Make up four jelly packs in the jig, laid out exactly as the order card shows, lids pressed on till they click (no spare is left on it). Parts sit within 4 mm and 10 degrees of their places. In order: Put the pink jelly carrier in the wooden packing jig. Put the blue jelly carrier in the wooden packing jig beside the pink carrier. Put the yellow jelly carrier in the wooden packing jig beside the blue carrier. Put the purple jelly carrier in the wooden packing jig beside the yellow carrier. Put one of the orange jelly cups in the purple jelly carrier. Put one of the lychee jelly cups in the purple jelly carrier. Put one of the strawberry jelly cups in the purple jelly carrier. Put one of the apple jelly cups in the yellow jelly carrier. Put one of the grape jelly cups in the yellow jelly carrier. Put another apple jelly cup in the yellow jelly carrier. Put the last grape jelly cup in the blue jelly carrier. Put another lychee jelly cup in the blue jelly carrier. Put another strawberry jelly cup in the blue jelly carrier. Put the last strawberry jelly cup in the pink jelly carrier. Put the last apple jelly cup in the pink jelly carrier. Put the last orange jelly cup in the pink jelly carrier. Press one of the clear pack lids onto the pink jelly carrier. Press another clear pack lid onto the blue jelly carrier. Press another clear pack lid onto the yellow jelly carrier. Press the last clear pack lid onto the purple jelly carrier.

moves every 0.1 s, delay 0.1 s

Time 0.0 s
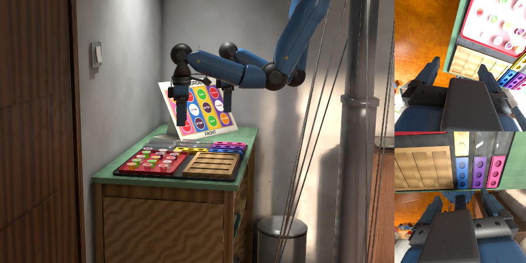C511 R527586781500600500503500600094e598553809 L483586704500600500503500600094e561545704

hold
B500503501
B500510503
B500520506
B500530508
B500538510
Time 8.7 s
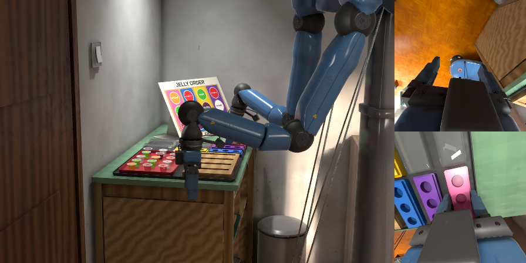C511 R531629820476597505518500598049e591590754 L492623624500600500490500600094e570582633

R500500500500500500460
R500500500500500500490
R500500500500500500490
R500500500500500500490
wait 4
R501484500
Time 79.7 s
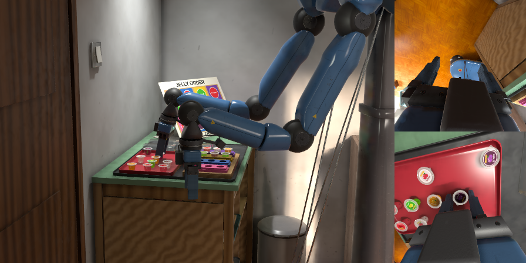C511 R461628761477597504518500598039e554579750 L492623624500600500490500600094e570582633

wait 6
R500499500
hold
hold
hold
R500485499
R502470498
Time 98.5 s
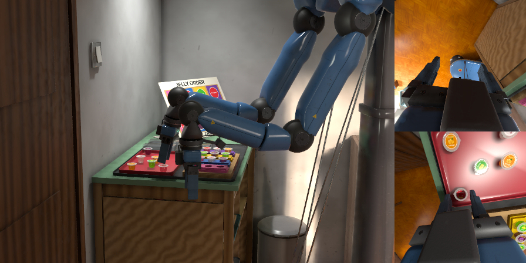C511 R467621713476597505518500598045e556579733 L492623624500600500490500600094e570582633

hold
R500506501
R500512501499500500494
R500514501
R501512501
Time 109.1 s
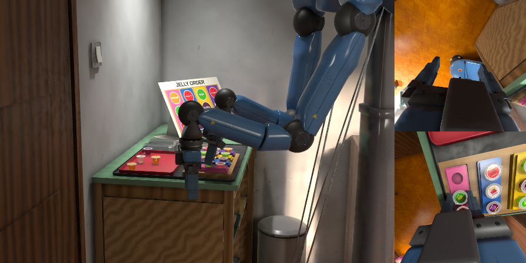C511 R507622707476597504518500598034e588590740 L492623624500600500490500600094e570582633

hold
hold
hold
hold
R499491500
R497483502
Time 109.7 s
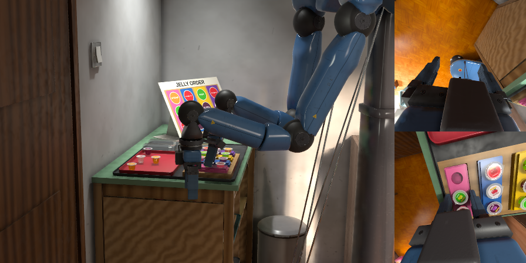C511 R507623707476597504518500598045e589590740 L492623624500600500490500600094e570582633

R485482511
R472486521
R465492527
R462497530
R461499530
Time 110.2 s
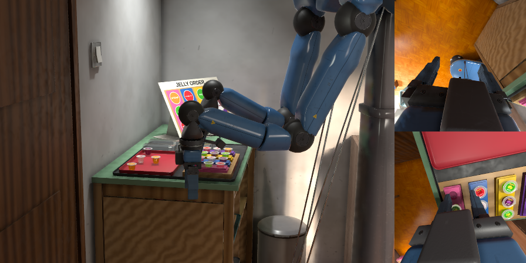C511 R494615717477597504518500598045e580588739 L492623624500600500490500600094e570582633

R462500529
R462500529
R462499529
R461500529
R462502529
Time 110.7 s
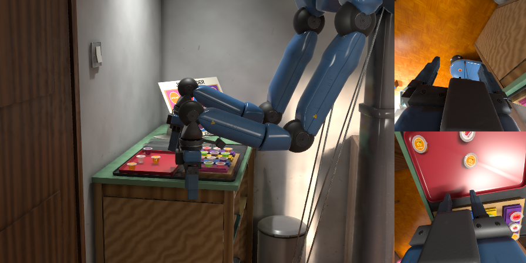C511 R473615734477597504518500598045e564584740 L492623624500600500490500600094e570582633

R466506526
R473510521
R483512513
R492512505
R498507501
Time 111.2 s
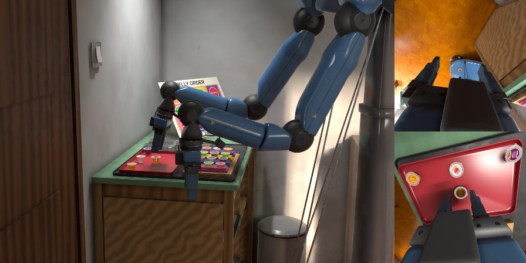C511 R458620745477597504518500598045e551577744 L492623624500600500490500600094e570582633

hold
hold
R500500500
hold
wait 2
R501506500
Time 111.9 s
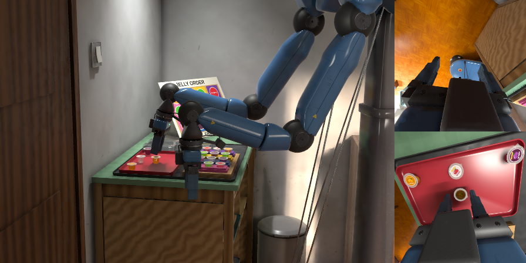C511 R458622745476597504518500598045e550577744 L492623624500600500490500600094e570582633

R501512500500500500494
R500514500
R500511500
R501506500
hold
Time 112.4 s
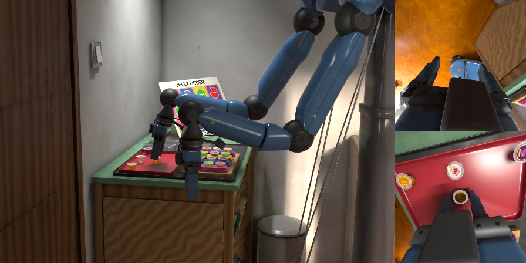C511 R458627745477597504518500598039e551578744 L492623624500600500490500600094e570582633

hold
R500500500500500500461
hold
R500500500
hold
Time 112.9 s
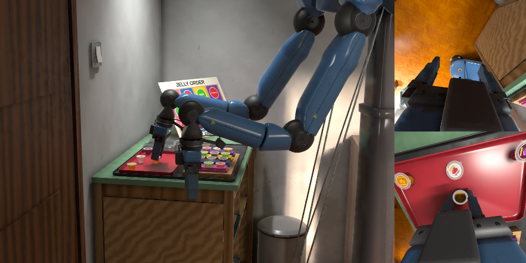C511 R458627745476597504518500598035e551578744 L492623624500600500490500600094e570582633

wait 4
R500485500
R502471498
R512470488
R524477478
R532486471
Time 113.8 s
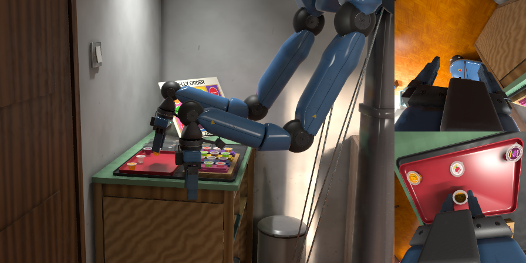C511 R460618743476597504518500598035e552578743 L492623624500600500490500600094e570582633

R536495468
R537500467
R537501466500500500500
R537501466
R536501467
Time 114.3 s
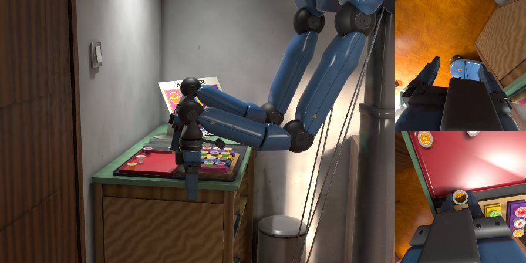C511 R479614726476597505518500598035e567585739 L492623624500600500490500600094e570582633

R533502470
R529503474
R521504481
R513505489
R505503495
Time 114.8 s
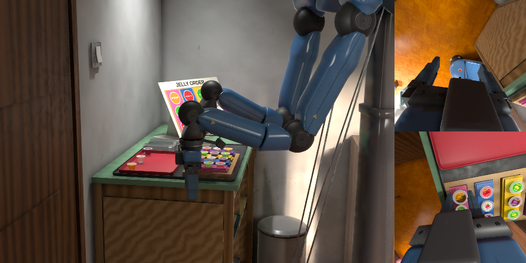C511 R495616710476597505518500598035e578588737 L492623624500600500490500600094e570582633

hold
R500500500
hold
hold
R501507500
R500513500
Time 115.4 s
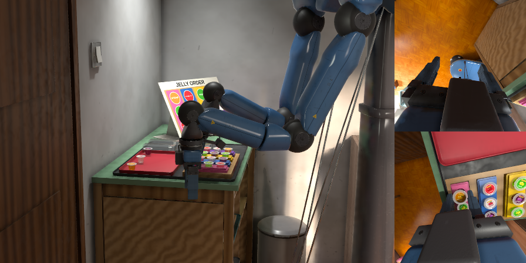C511 R497616709476597504518500598035e579588737 L492623624500600500490500600094e570582633

R500514501
R500512501500501500510
R500507500
hold
hold
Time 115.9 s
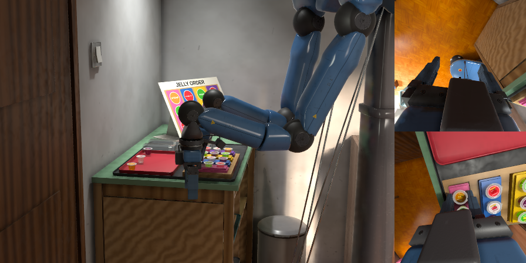C511 R497623709476597505519500598040e581589738 L492623624500600500490500600094e570582633

hold
hold
R500492500
R500484503500500500517
R500482519
R499485537
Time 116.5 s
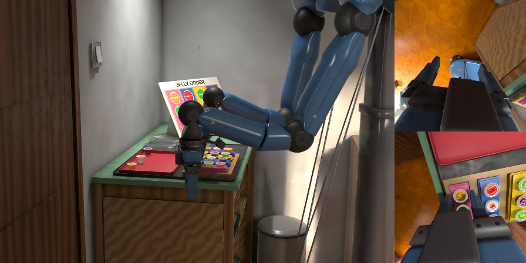C511 R497619710476597505519500598045e580588737 L492623624500600500490500600094e570582633

R499491547
R500497550
R499500551
R499500551
R499500550
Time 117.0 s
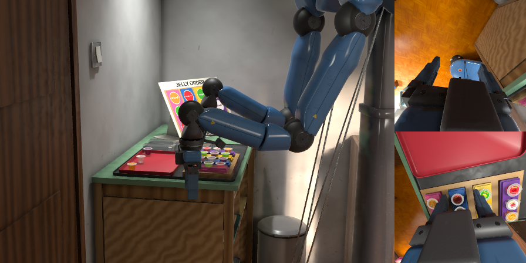C511 R496615735476597504519501598062e583589743 L492623624500600500490500600094e570582633

R499500550
R499499551
R499499551
R499500551
R499500550
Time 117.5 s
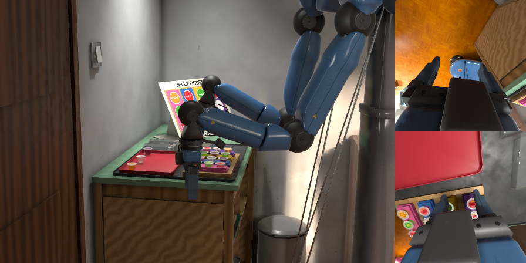C511 R496615763476597504518500598062e583589748 L492623624500600500490500600094e570582633

R498499550501500500500
R499500550
R499500551
R499502550
R499507545
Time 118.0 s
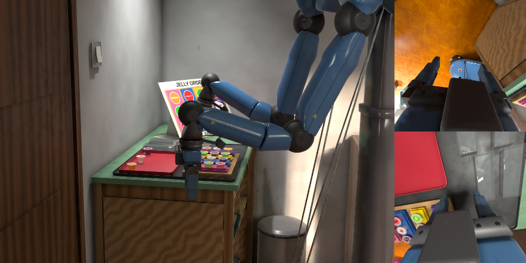C511 R496615791476597504518500598062e577587756 L492623624500600500490500600094e570582633

R499512537
R499514523
R500513510
R500507502
R500502500
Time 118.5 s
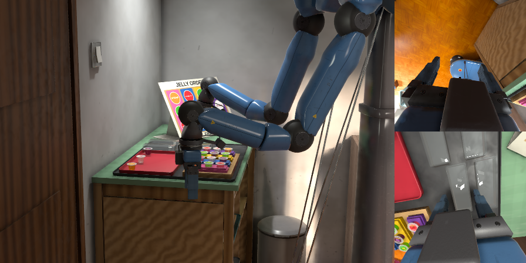C511 R496622808476597504518500598062e573586762 L492623624500600500490500600094e570582633

hold
hold
hold
R497502500
R495505500500499500500
R496509500
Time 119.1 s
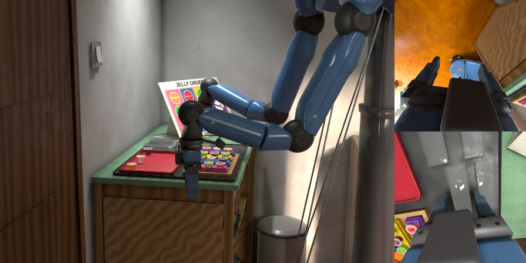C511 R495623808476597505518500598062e573585762 L492623624500600500490500600094e570582633

R499512500500500500493
R500515499
R500516500
R501511500
hold
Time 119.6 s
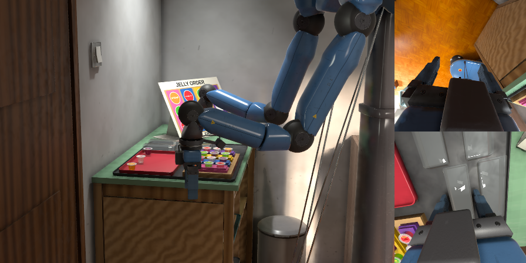C511 R494630808476597504518500598061e573586761 L492623624500600500490500600094e570582633

hold
R500499500500500500460
R500499500500500500460
R500500500500500500490
R500500500500500500490
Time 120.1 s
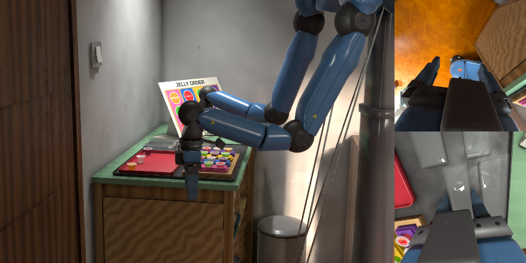C511 R494631808476597505518500598048e573586761 L492623624500600500490500600094e570582633

R500500500500500500490
R500499500500500500490
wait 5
R500483500
R501467497
R503465484
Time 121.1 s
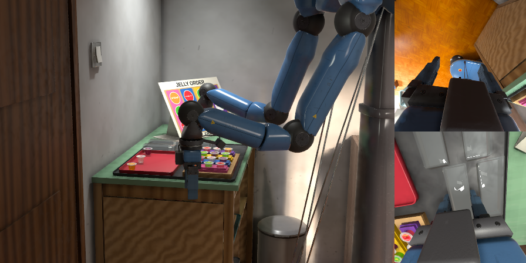C511 R494625808476597505518500598047e573586762 L492623624500600500490500600094e570582633

R504471469
R506483458
R507493451
R508499449
R507500449
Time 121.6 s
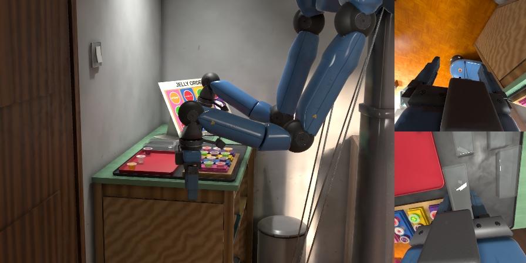C511 R497615788476597505518499598047e577588755 L492623624500600500490500600094e570582633

R507500449
R508501448
R508501448
R507500448
R507500449
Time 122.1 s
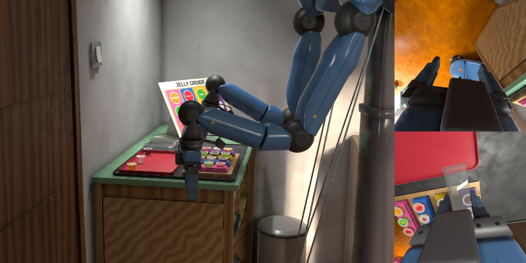C511 R501615759476597505518499598047e587590747 L492623624500600500490500600094e570582633

R507500449
R507500448
R507500448
R507500449
R507501449
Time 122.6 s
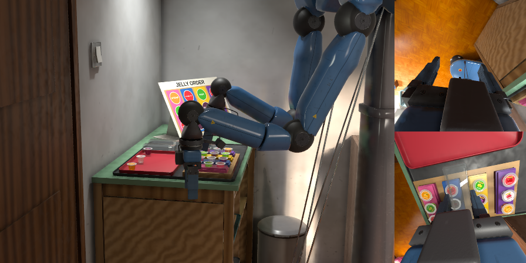C511 R504615730476597505518499598047e590590744 L492623624500600500490500600094e570582633

R506502452
R505503458499500500500
R504504469
R502504481
R501503492
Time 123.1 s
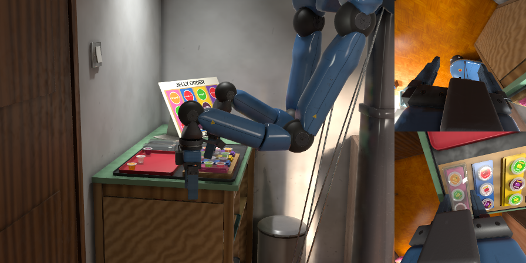C511 R507617708476597505518499598047e587590740 L492623624500600500490500600094e570582633

hold
hold
R500500500
hold
hold
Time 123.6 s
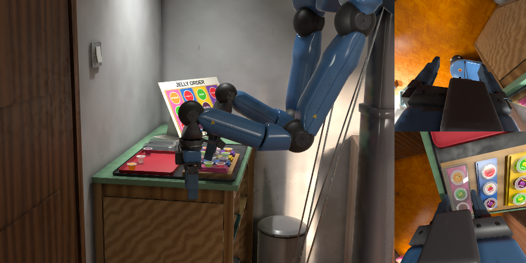C511 R507617707476597504518500598050e587590739 L492623624500600500490500600094e570582633

hold
R500505500
R500511501
R500511501
R500508500
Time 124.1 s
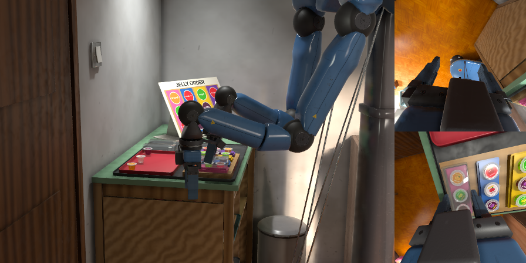C511 R507620707476597505518500598051e588590740 L492623624500600500490500600094e570582633

R500507499
R500507500
R500507500
R500508500
R500509500
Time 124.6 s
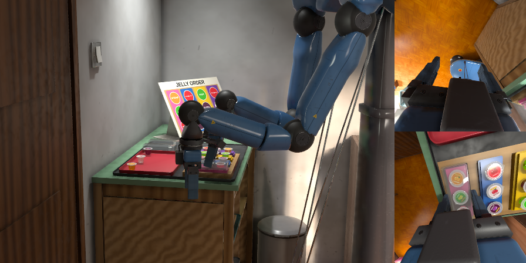C511 R507623707476597505518500598051e589590740 L493623624500600500490500600094e570582633

hold
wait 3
R500504500
R500500500
R500498500
R500496500
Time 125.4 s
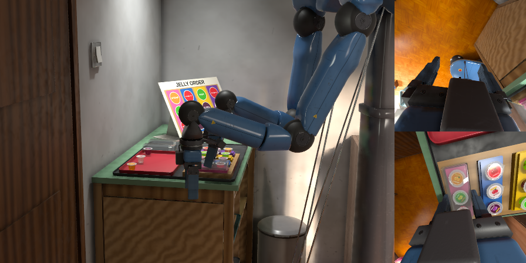C511 R507623707476597505518500598051e588590740 L493623624500600500490500600094e570582633

hold
hold
hold
R500499500
hold
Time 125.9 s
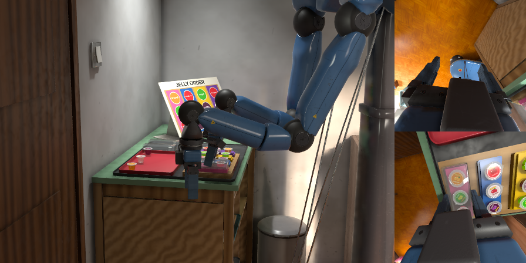C511 R507622707476597504518500598051e588590740 L492623624500600500490500600094e570582633

hold
R500501500
R501502500500500500510
R501502500
hold
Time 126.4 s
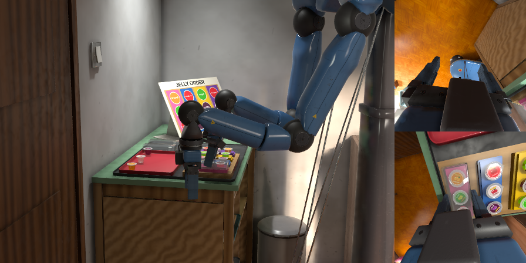C511 R507623707476597504518500598051e588590740 L492623624500600500490500600094e570582633

hold
hold
hold
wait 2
R500488500
R500477504
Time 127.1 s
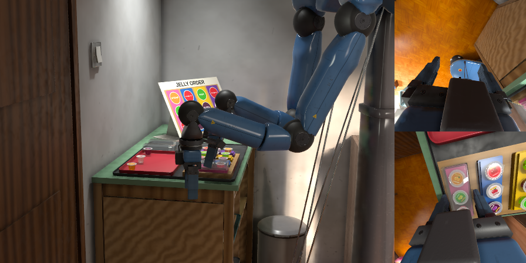C511 R507623707476597504518500598061e589590740 L492623624500600500490500600094e570582633

R498478521
R497484540
R496492551
R496497554
R496500555
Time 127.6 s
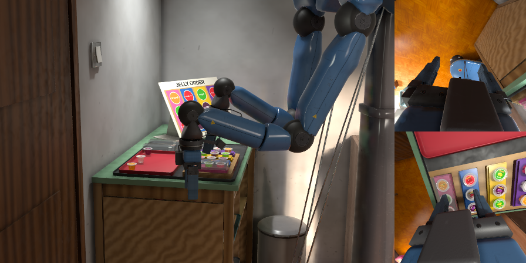C511 R506614722476597504518500598061e589590742 L492623624500600500490500600094e570582633

R496500555
R496500555
R495500555
R495501555
R495501555
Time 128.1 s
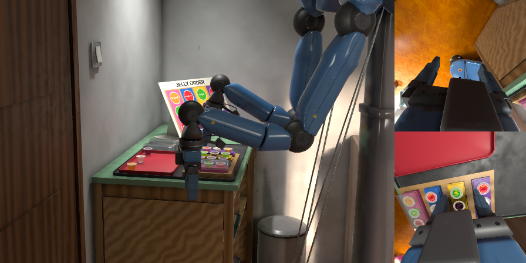C511 R504613753476597504518501598061e590590746 L492623624500600500490500600094e570582633

R495500555
R496500555501500500500
R496500555
R496500555
R495500555
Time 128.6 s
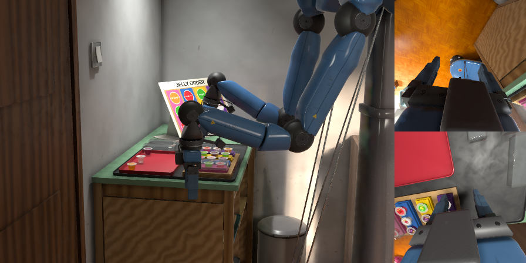C511 R502614783476597504518501598061e583589752 L492623624500600500490500600094e570582633

R495500555
R495500555
R495502555
R496509549
R497516540
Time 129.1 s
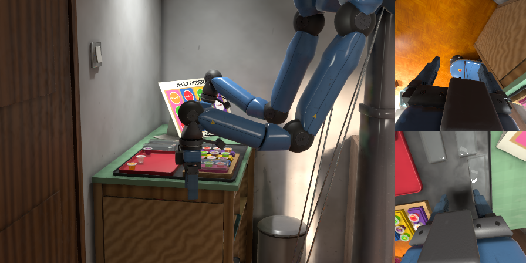C511 R499614814476597504518501598061e572585765 L492623624500600500490500600094e570582633

R498518525
R498516511
R499510503
hold
R500500500
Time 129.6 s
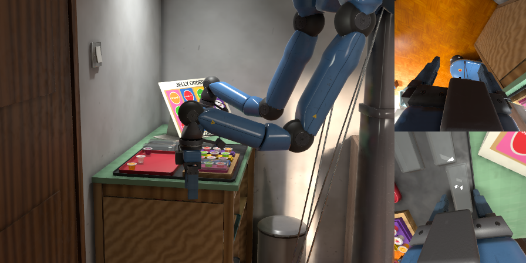C511 R499622826476597504518500598061e570582771 L492623624500600500490500600094e570582633

hold
hold
R497502501
R495505502
R497508501
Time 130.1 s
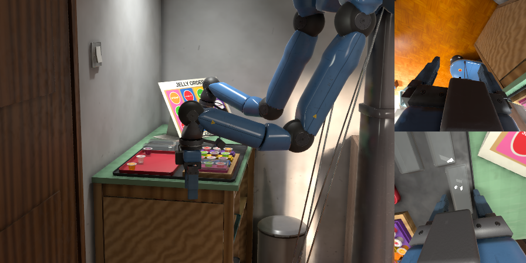C511 R498623827476597504518500598061e570582771 L492623624500600500490500600094e570582633

R499512500500500500494
R500515500
R501516500
R501510500
R500503500
